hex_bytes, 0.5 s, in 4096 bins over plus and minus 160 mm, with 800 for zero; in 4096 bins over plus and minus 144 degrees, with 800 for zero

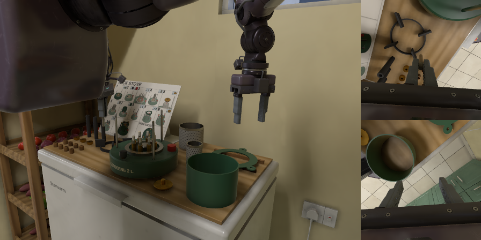R 196 164 659, 0 100 0, 94 0 35, 69. L -309 233 969, 0 100 0, -23 0 -97, 9. Base. Camera 407, 0 25 97, 100 -2 0

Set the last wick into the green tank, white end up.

7FB8048028008008005EFD62A2C7788027FC7ABEE7800800800
